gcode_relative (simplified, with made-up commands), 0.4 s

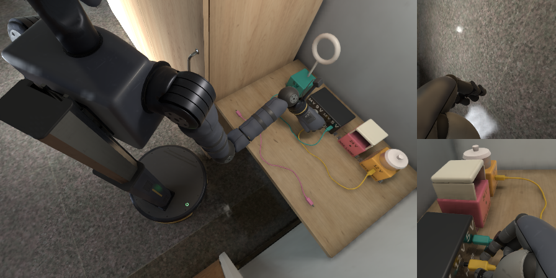R 425 -618 889, 54 -40 -74, -60 -80 0, 1, tips 14 36 124, 15 60 126, 7 45 64, -10 43 57, -22 42 51. L 118 276 640, -63 11 -77, -56 -76 35, 96, tips 15 12 123, 21 -106 124, 4 -106 125, -13 -107 122, -28 -104 102. Base. Camera -152 -387 1648, 36 18 -92, 44 -90 0

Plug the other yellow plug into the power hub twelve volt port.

T1 G91 G1 X3.9 Y-1.2 Z-0.9 A0.0 B0.0 C0.0 S0.0
T1 M100 (thumb) 0.7 -4.5 1.9
T1 M100 (index) -0.2 4.0 0.9
